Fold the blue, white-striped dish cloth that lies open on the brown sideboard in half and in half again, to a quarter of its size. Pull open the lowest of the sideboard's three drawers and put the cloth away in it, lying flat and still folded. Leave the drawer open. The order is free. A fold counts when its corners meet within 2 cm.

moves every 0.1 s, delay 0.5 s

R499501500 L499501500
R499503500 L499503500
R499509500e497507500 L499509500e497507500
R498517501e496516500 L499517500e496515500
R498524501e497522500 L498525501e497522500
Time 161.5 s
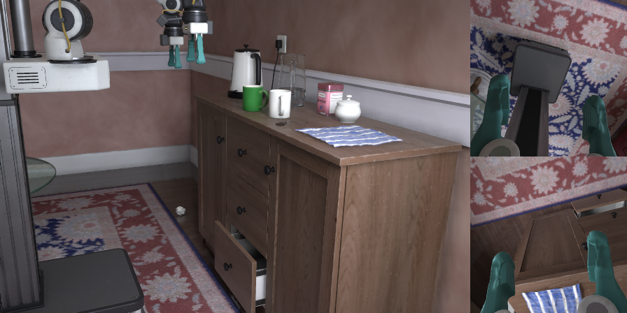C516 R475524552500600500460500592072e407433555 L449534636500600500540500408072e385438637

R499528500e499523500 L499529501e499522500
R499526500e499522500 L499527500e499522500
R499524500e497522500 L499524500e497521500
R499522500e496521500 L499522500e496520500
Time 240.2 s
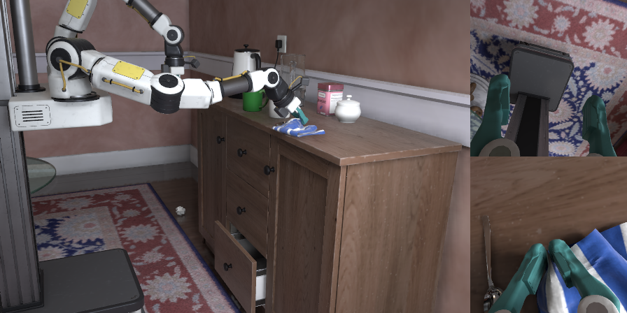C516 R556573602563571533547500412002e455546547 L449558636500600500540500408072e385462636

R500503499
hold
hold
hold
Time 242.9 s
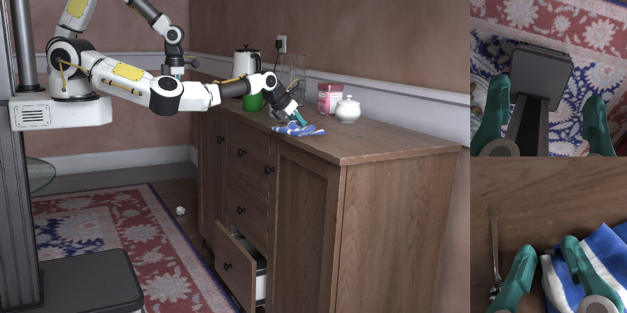C516 R555575604562570534548500412024e454547547 L449558636500600500540500408072e385462636

R497494491499518505500
R497497491499519506500
R498498492499518506500
R497498492499518506500
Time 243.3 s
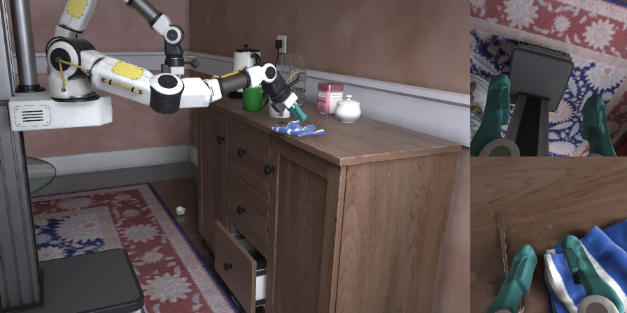C516 R554568603563572530542501409045e455545547 L449558636500600500540500408072e385463636

R497498491499519506500
R496497492500519505500
R496497492500518505500
R496497491499518506500
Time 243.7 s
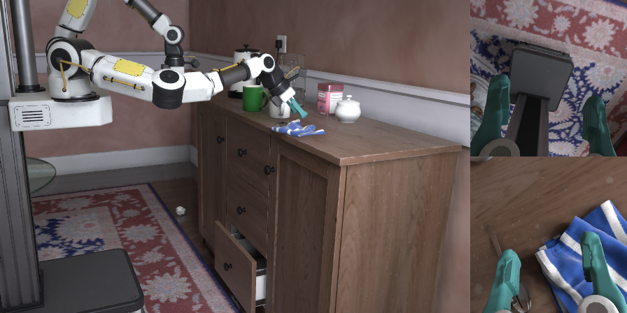C516 R553566599562577513517503402060e456542549 L449558636500600500540500408072e385463636

R497498492499518506500
R497498494499515504500
R497499496499510503500
R497500497500505502500
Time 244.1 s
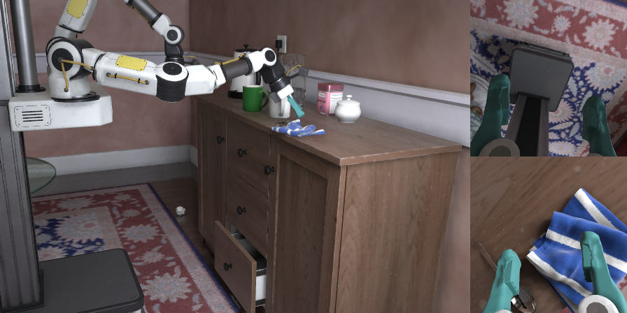C516 R552565596557582497491503400060e458537554 L449558636500600500540500408072e385463636

R498500499500502501500
hold
hold
hold
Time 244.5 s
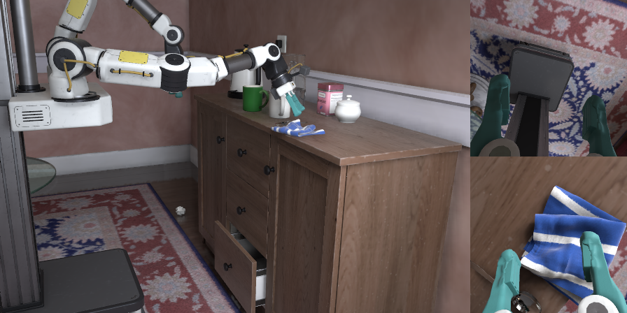C516 R552564593550585485470500404060e458532561 L449558636500600500540500408072e385463636

R499500502501496499492
R500500504503492498500
R500500505505488496500
R500500507507485496500
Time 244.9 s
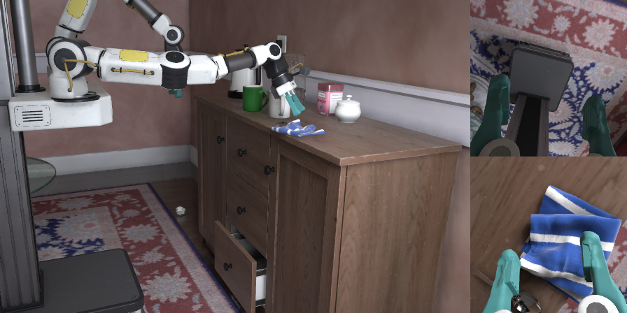C516 R552564593549586484469500405060e458532562 L449558636500600500540500408072e385462636

R500501508507483496500
R501501509507483496500
R501500509507483495500e496511488
R500500508508483495500
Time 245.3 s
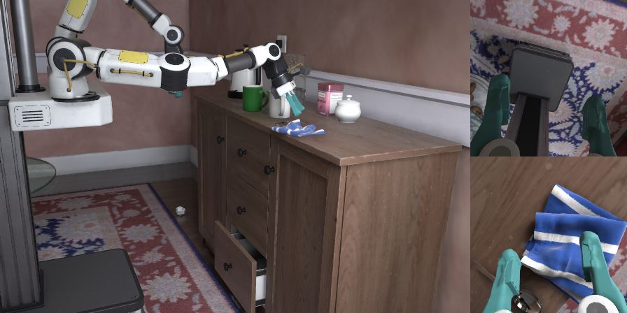C516 R552564594553585495481506402052e458534558 L449558636500600500540500408072e385462636

R500500508508483495500
R500500508507483496500e499500491
R500500509507483495500e499500492
R500499509507483495500e498500494
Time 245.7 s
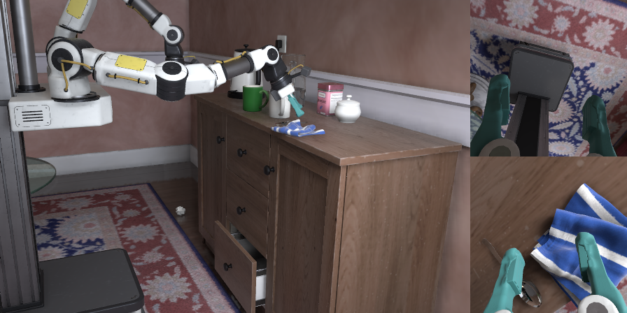C516 R553564598556582513502515401052e457539551 L449558636500600500540500408072e385462636

R499500509507483495500e500499497
R499502508507484496500e501496499
R500510506506487496500
R500518505505491497500
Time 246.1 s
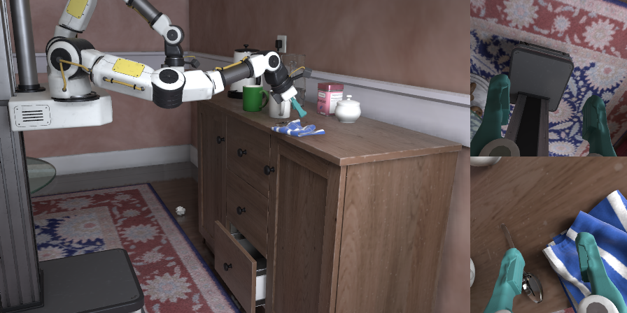C516 R553564601555575538530525408052e456542547 L449558636500600500540500408072e385462636

R500520503503495498500
R500517501
R501510498500500499500
R503504495
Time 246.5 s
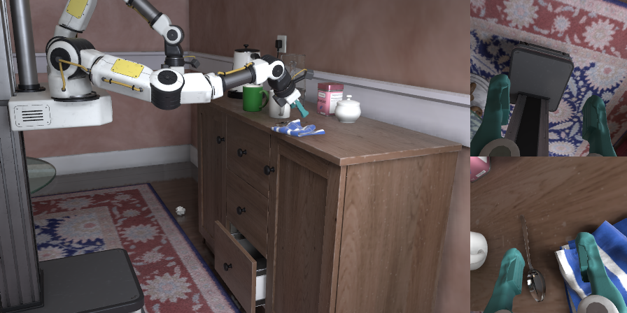C516 R553566604550568553548530417052e456543546 L449558636500600500540500408072e385462636

R506500491e504488500
R507500489
R508500487
R508500487
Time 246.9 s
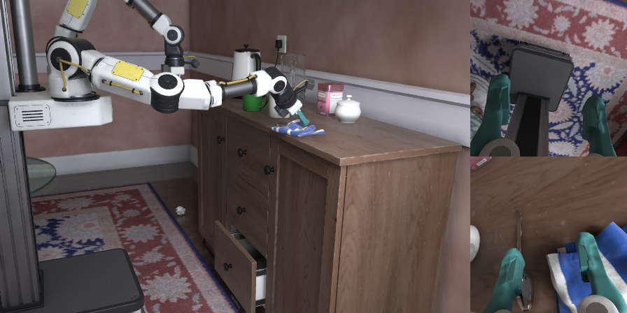C516 R554572604549566557552531420052e455545547 L449558636500600500540500408072e385462636

R508500487
R507501487
R506500490
R504500493
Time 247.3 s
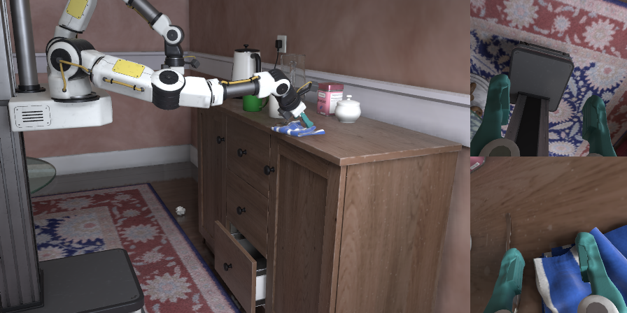C516 R557573600549566557552531420052e456542548 L449558636500600500540500408072e384463636

hold
R499500499
hold
hold
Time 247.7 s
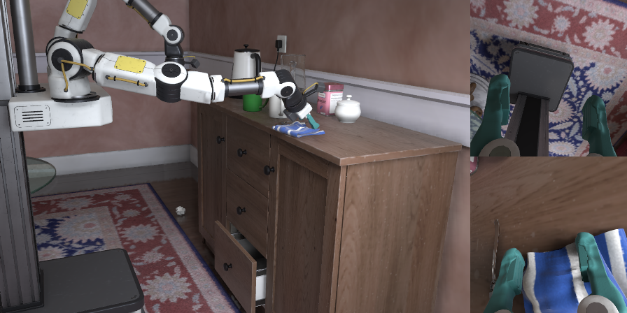C516 R561573595549566557552531420052e458537553 L449558636500600500540500408072e385463636

hold
R500500500499506500500
R502500501498511499500
R501502502494512497500e497507482
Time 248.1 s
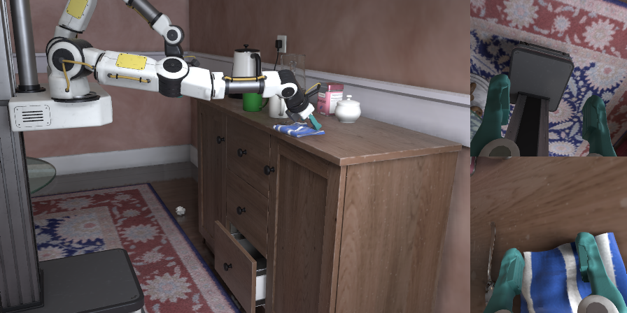C516 R562573594549566557552531420052e458536554 L449558636500600500540500408072e384463636

R500503503491509495500
R499505502489505495500
R499504501489501495500
R498504501489500495500
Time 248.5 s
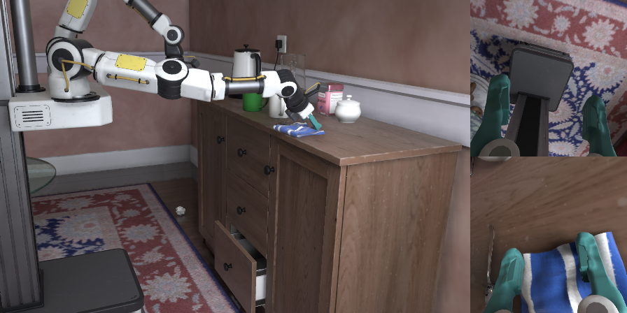C516 R562573594553566553546530416052e457538551 L449558636500600500540500408072e385463636

R498504501490500495500
R499505501490500496500
R499504501491500496500
R498504501492500497500
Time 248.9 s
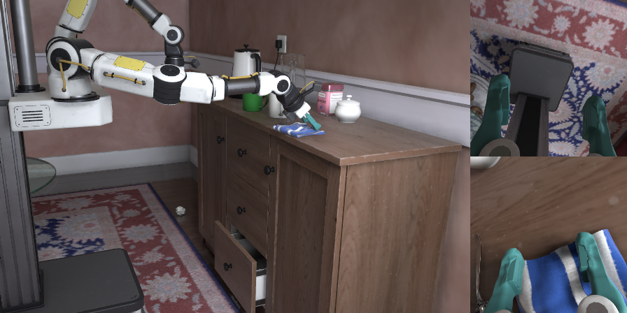C516 R563574595562569538540515410052e457540547 L449558636500600500540500408072e385462636

R498503500494500497500
hold
R499503501
hold
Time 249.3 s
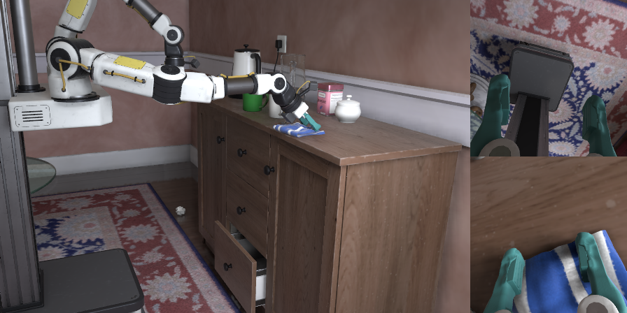C516 R562576595567569528541498409052e457539547 L449558636500600500540500408072e385462636

hold
R498495500501500502500
R497486500502501504500
R495479500503506506500
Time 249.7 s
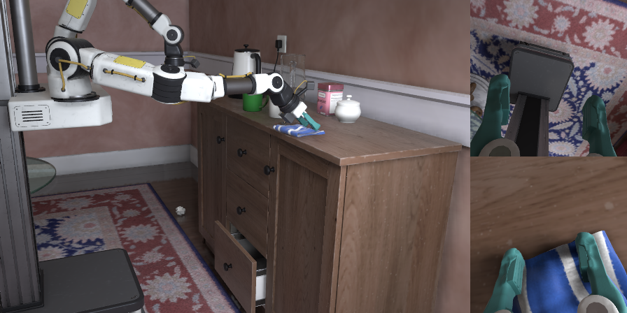C516 R562576595568569525540494409052e457539547 L449558636500600500540500408072e385462636

R492479500503511507500
R490485500502515507500
R490491500500517506500
R491495500499519506500
R491495500500519506500
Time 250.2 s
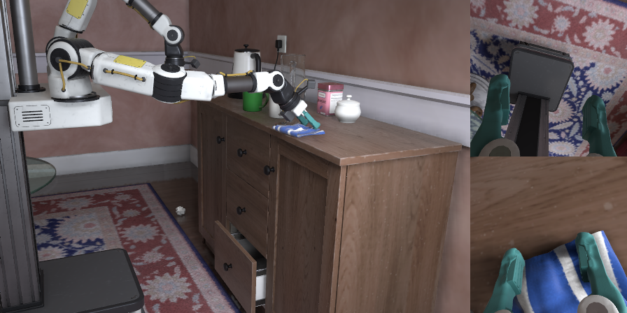C516 R562573595566571526539497408052e457537546 L449559636500600500540500408072e385463636

R490495500500519506500
R490495500499519506500
R490495501499519506500
R490495501499518506500
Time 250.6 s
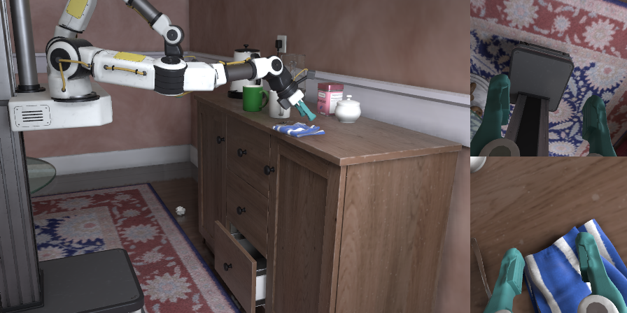C516 R559567595563576514519502402052e458533548 L449558636500600500540500408072e385462636

R491496500500515505500
R493497500500511503500
hold
hold
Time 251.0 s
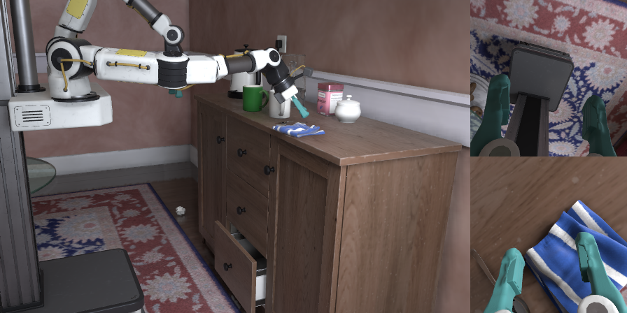C516 R555565595557582495488502401052e459529555 L449558636500600500540500408072e385462636

hold
R499511491499503500492
R499522482499505500500
R499528476500506500500
